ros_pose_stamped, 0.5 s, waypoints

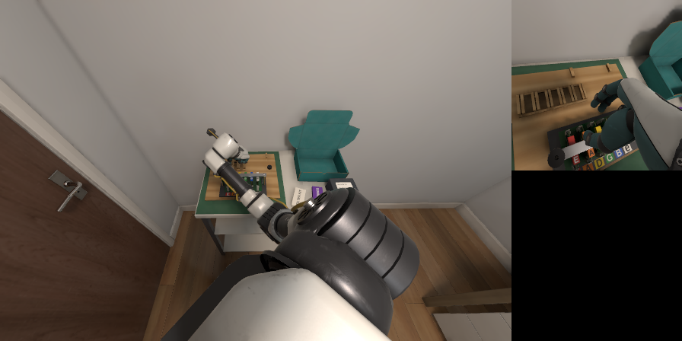R 498 -404 158, 25 14 -96, 5 -99 -13, 40, tips 14 19 124, 23 74 125, 6 75 125, -10 40 66, -21 40 59. Base. Head -47 49. Camera 44 -61 753, 44 -48 -76, -74 -68 0
pose: {position: {x: 0.4981, y: -0.4035, z: 0.1575}, orientation: {x: -0.989, y: -0.017, z: -0.129, w: 0.067}}
gripper: {position: 0.0398}
thumb: {thumb_x: 0.0144, thumb_y: 0.0195, thumb_z: 0.1241}
index: {index_x: 0.0235, index_y: 0.0740, index_z: 0.1254}
middle: {middle_x: 0.0059, middle_y: 0.0745, middle_z: 0.1252}
ring: {ring_x: -0.0098, ring_y: 0.0401, ring_z: 0.0657}
little: {little_x: -0.0213, little_y: 0.0397, little_z: 0.0590}
base: {forward: 0.0000, left: 0.0000, turn_left: 0.000}
head: {pan: -0.827, tilt: 0.862}

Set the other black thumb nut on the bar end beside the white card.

pose: {position: {x: 0.4767, y: -0.4595, z: 0.1578}, orientation: {x: -0.957, y: -0.278, z: -0.076, w: 0.036}}
gripper: {position: 0.0399}
thumb: {thumb_x: 0.0143, thumb_y: 0.0194, thumb_z: 0.1248}
index: {index_x: 0.0243, index_y: 0.0740, index_z: 0.1254}
middle: {middle_x: 0.0058, middle_y: 0.0750, middle_z: 0.1255}
ring: {ring_x: -0.0098, ring_y: 0.0401, ring_z: 0.0661}
little: {little_x: -0.0213, little_y: 0.0387, little_z: 0.0600}
base: {forward: -0.0001, left: 0.0000, turn_left: 0.000}
